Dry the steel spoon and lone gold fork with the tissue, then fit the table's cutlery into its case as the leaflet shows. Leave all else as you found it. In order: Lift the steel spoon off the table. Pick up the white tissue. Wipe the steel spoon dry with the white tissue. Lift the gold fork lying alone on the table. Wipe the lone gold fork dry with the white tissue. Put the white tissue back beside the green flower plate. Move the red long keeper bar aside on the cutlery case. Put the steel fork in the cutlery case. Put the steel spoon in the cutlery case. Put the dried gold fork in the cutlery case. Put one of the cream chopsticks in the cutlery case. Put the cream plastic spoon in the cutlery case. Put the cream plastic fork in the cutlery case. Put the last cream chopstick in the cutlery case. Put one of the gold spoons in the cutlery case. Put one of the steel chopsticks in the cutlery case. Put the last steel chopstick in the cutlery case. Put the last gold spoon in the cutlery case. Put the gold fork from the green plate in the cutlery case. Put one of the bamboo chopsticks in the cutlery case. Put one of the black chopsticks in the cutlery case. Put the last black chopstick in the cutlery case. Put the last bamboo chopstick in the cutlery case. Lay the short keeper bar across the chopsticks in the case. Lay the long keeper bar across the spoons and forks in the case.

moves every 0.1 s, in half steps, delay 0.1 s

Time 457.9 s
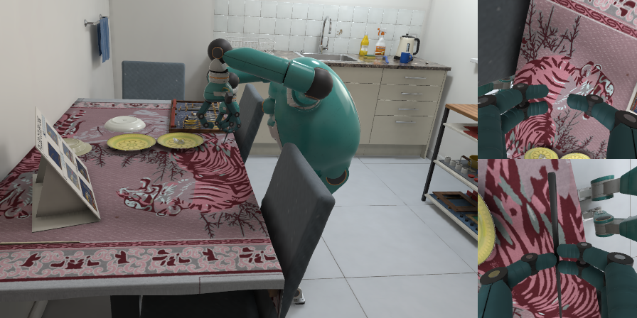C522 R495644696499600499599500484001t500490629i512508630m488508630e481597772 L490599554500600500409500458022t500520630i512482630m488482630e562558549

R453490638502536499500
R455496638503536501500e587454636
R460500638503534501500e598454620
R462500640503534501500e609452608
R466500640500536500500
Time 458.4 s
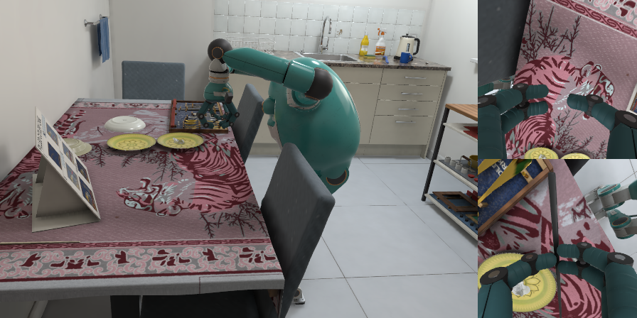C522 R485642728499600500590500456001t500490629i512508630m488508630e500589802 L490599554500600500409500458022t500520630i512482630m488482630e562558549

R467500642501536502500
R469500642503536501500
R468500640503536501500
R468500638502536499500
R466502640502536499500
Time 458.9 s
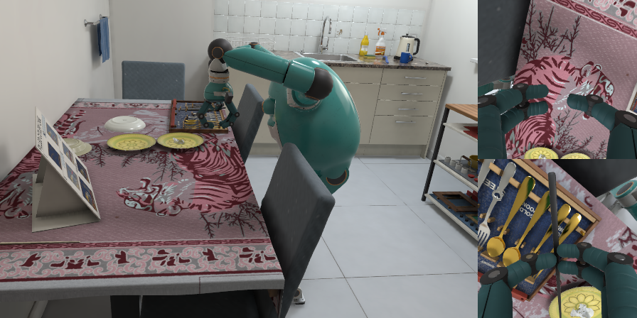C522 R475642769499600500567500426000t500490629i512508630m488508630e531568819 L490598554500600500409500458022t500520630i512482630m488482630e562558549

R468508638501536502500
R468514638501536502500
R468524638502534499500
R467534634502534499500
R469546627501532502500
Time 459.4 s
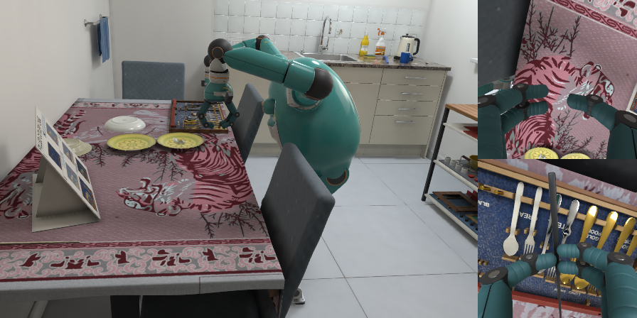C522 R467645802499600499542500409000t500490629i512508630m488508630e537564819 L490598554500600500409500458022t500520630i512482630m488482630e562558549

R471550620501530502500
R475546600502526499500t500503498i500498500
R481540579502522499500e470540497
R486528550503514501500
R490514528503508501500
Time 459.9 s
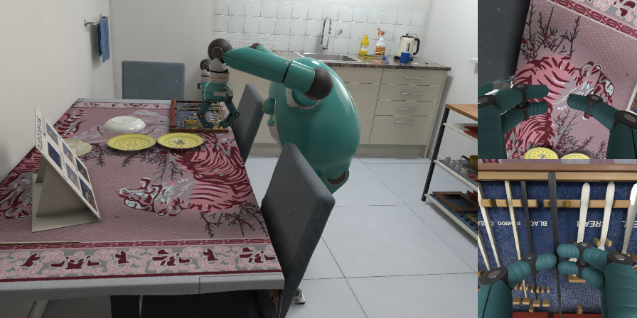C522 R459657833498600499516499401000t500490629i512508631m488508631e529576819 L490598554500600500409500458022t500520630i512482630m488482630e562558549

R497508511
R499502503
hold
hold
R500512500498500507500
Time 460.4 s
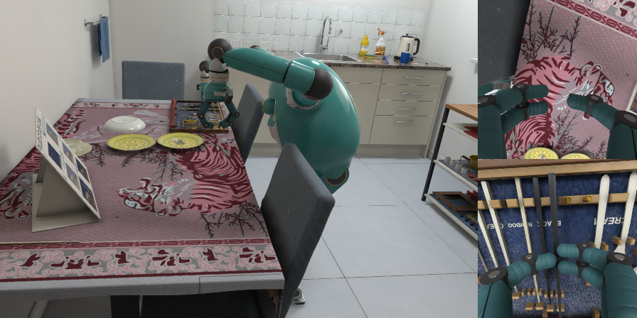C522 R458658835498600500514500401000t500490629i512508631m488508631e528577819 L490598554500600500409500458022t500520630i512482630m488482630e562558549

R500522500497500511500
R502524499
R502522499499500503500
R504516499499500498500
R506512500
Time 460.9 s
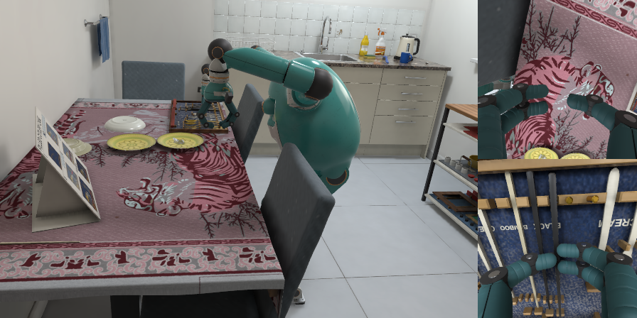C522 R458664835493600498514499401000t500490629i512508631m488508631e530578820 L490598554500600500409500458022t500520630i512482630m488482630e562558549

R504510501500500494500
R502510499501500489500
R497508499
Rt500502499i500498499
Rt500501500i500499500m500499500
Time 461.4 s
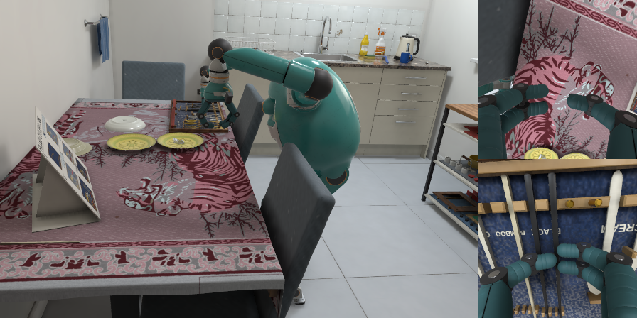C522 R459666835499600499514499401000t500490629i512508631m488508630e527581819 L490598554500600500409500458022t500520630i512482630m488482630e562558549

Rt500499500i500501500m500501500
Rt500498500i500503500m500503500
Rt500496500i500504500m500504500
Rt500495500i500505500m500505500
Rt500494500i500505500m500505500
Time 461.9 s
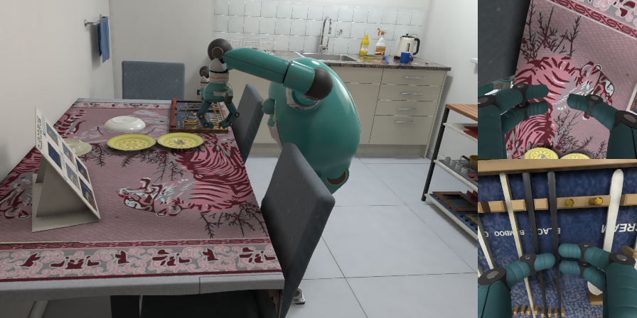C522 R459666835499600499514499401007t500487629i512511631m488511631e527581819 L490598554500600500409500458022t500520630i512482630m488482630e562558549

Rt500494501
R501500502
Rt500496501
hold
R500498500t500498502
R500494500
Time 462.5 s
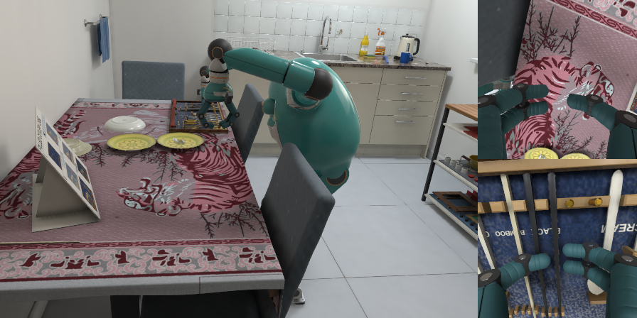C522 R459666835499600499514499401015t500482628i512515631m488514631e527581819 L490598554500600500409500458022t500520630i512482630m488482630e562558549

hold
Rt500501500
R500500500t500503499
hold
E501500
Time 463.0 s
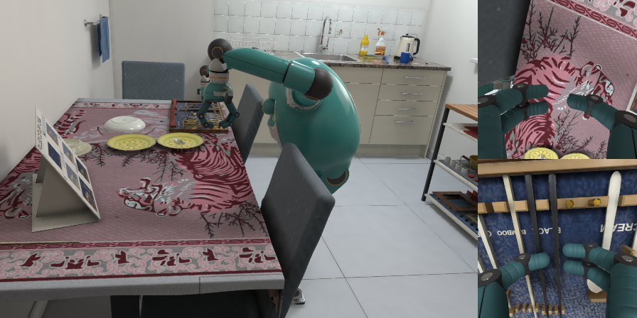C522 R459665835499600499514499401014t500483630i512515631m488514631e528580819 L490598554500600500409500458022t500520630i512482630m488482630e562558549

E515500
E542500
E575500
E607500
E631500
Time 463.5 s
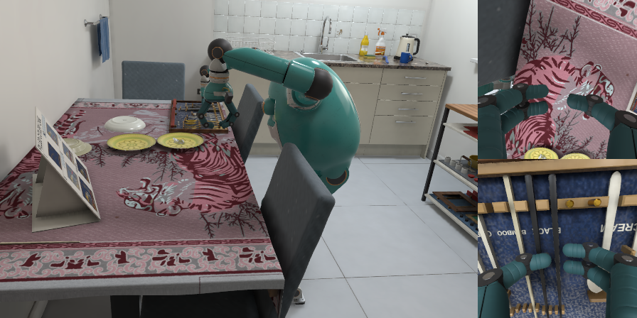C522 R459665835499600499514499401014t500484629i512515631m488514631e528580819 L490598554500600500409500458022t500520630i512482630m488482630e562558549

E646500
E648500
E638500
E617500
E586500
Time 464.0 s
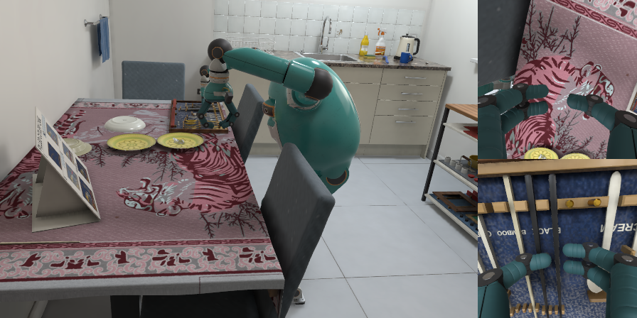C522 R459665835499600499514499401014t500484629i512515631m488514631e528580819 L490598554500600500409500458022t500520630i512482630m488482630e562558549

E551500
hold
hold
hold
hold
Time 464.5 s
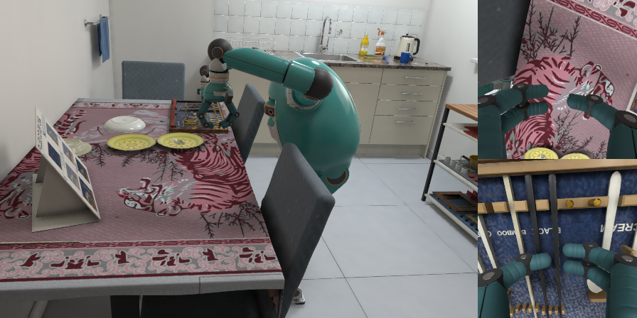C522 R459665835499600499514499401014t500484629i512515631m488514631e528580819 L490598554500600500409500458022t500520630i512482630m488482630e562558549

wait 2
R500474500 L495500525500504500500
R499444496 L491500555500510500500
R495408478500506500500 L483500592500518500500
R493386457500510500500 L476500621500524500500
R495380437500514500500 L473500637500528500500
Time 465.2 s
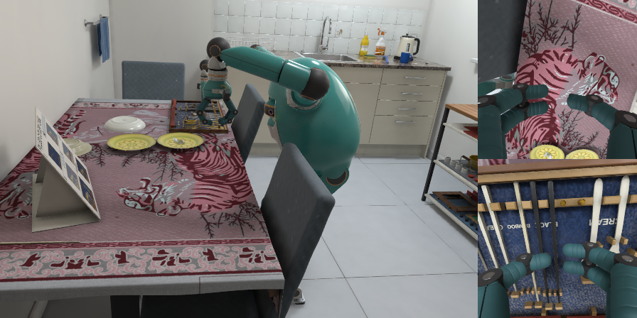C522 R459654833499600499512499401014t500484629i512515631m488514631e530575819 L488598565500600500406500465022t500520630i512482630m488482630e558559549

R493384423499516498500 L472500639500528500500
R493394410499518498500 L474500638500528500500e408498524
R491402398499520498500 L475500633503526500500
R491414388499520498500 L477498617503522500500
R493426381499518498500 L481500593502518499500
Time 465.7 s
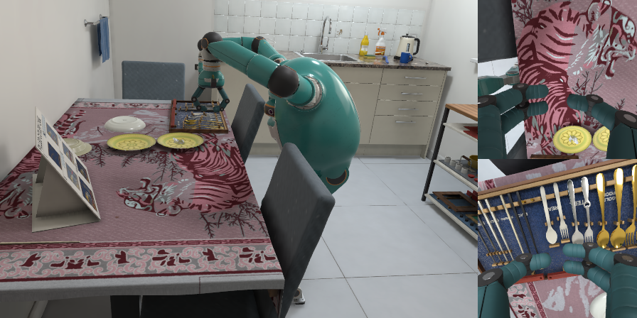C522 R458624812499600500497500400014t500484629i512515631m488514631e533565819 L481598602500600500401500490022t500520630i512482630m488482630e535559554

R492436377499518498500 L488500564500514500500
R492444374499518498500 L493500539501508502500
R492454387499516498500 L497500518501504502500
R495464409499514498500
R496476439
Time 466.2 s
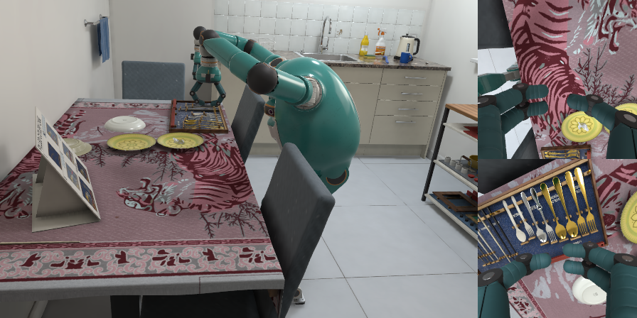C522 R456606778500600501480501402014t500484629i512515631m488514631e517571813 L478598618500600500400500501022t500520630i512482630m488482630e522559561

R498484463497504500500e477496485
R499492483 L500500500
R501498494500502500500
hold
hold
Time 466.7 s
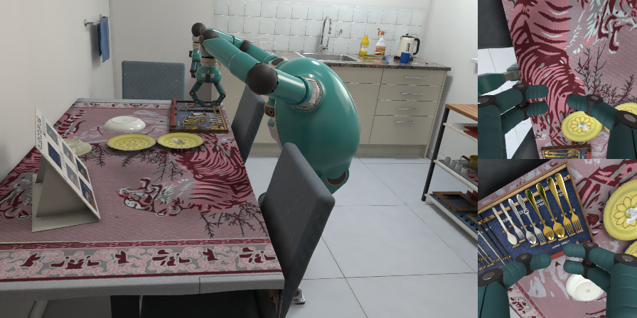C522 R456603771500600500477500403014t500484629i512515631m488514631e513570811 L478598618500600500400500501022t500520630i512482630m488482630e522559561

hold
B498502502
B495506506
B492511510
B488516514
B485521517
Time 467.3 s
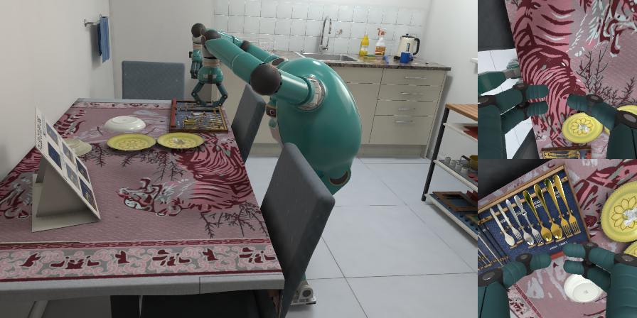C522 R456604766500600500479500402014t500484629i512515631m488514631e514570805 L482598613500600500400500499022t500520630i512482630m488482630e529559555

B482524521
B479527524
B477530527
B475532529
B473534531
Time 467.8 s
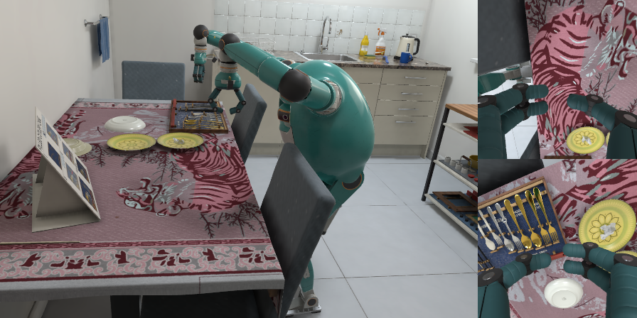C522 R462604742500600500487500401014t500484629i512515631m488514631e516570785 L501598591500600500401500490022t500520630i512482630m488482630e554559537

B472536532
B471537533
B471537534
B471537534
B471536533
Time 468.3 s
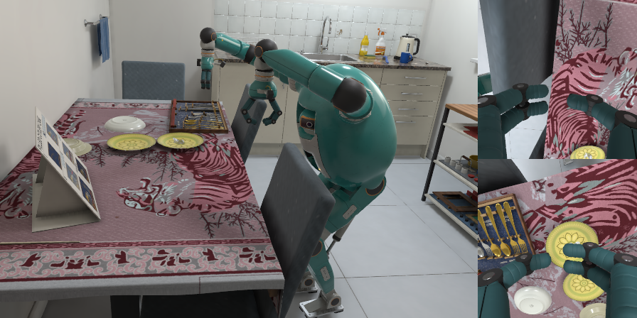C522 R474603709500600500500500400014t500484629i512515631m488514631e521570758 L531599564500600500403500478022t500520630i512482630m488482630e591559517

B472535531
B474533530
B476531528
B478528525
B481525522
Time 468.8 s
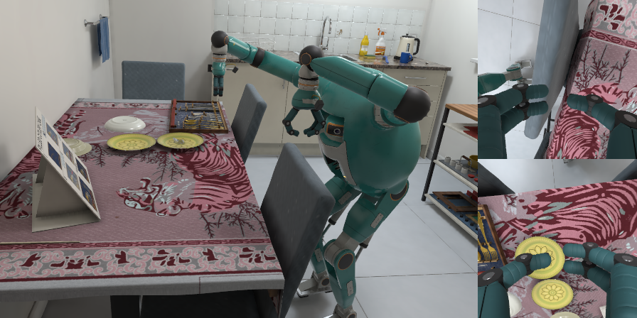C522 R487603682500600500510500400014t500484629i512515631m488514631e528570739 L558598545500600500405500468022t500520630i512482630m488482630e619559506

B484521519
B488517515
B491512511
B494508507
hold
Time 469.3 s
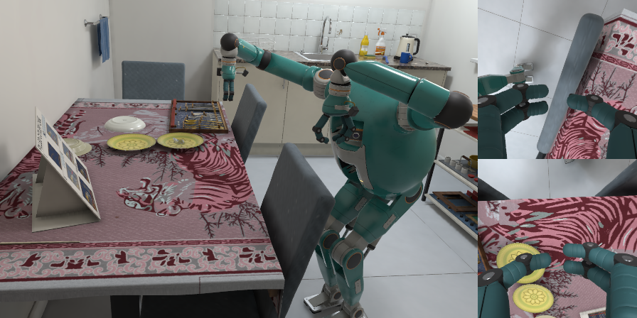C522 R496603666500600500517500401014t500484629i512515631m488514631e534570725 L577599533500600500408500461022t500520630i512482630m488482630e641559499

B500502500
B501502500
B502505500
B503508500
B504510500
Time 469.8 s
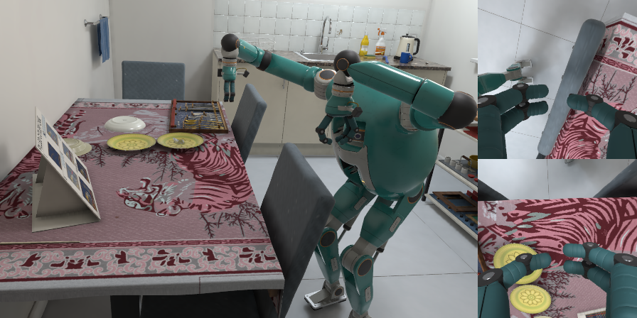C522 R497604664500600500517500401014t500484629i512515631m488514631e534570723 L578598532500600500408500461022t500520630i512482630m488482630e641559496

B504512501
B505514500
B506517500
B507519500
B508520500
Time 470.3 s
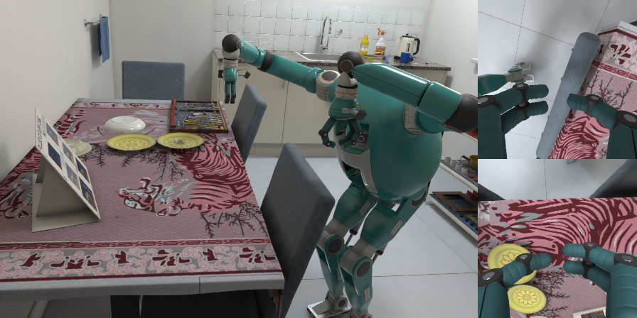C522 R498603657500600500517500401014t500484629i512515631m488514631e535570717 L579598525500600500408500461022t500520630i512482630m488482630e642559490

B509522500
B509524500
B510526500
B511528500
B511529501
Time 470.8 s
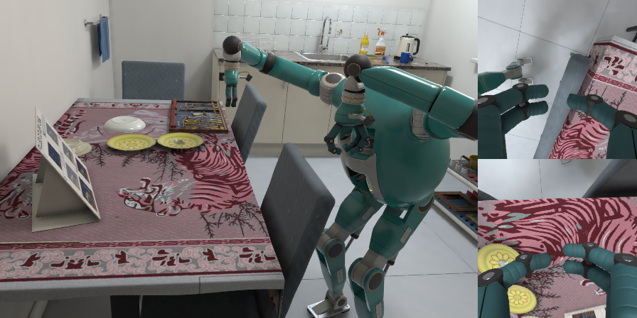C522 R499603643500600500517500401014t500484629i512515631m488514631e537570700 L581598510500600500408500461022t500520630i512482630m488482630e644559474

B511530501
B512532500
B513534500
B514535500
B514536500
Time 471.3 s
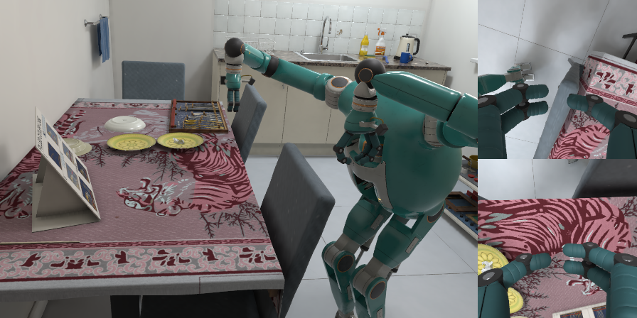C522 R501603626500600500517500401014t500484629i512515631m488514631e539570685 L583598494500600500408500461022t500520630i512482630m488482630e646559459

B514537500
B514538500
B515539500
B515540500
B516540500
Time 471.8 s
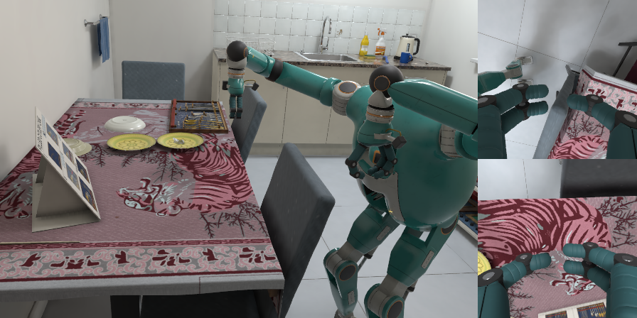C522 R504603602500600500517500401014t500484629i512515631m488514631e542570659 L586598470500600500408500461022t500520630i512482630m488482630e649559433

B516540500
B516541501
B515541501
B515541500
B516541500
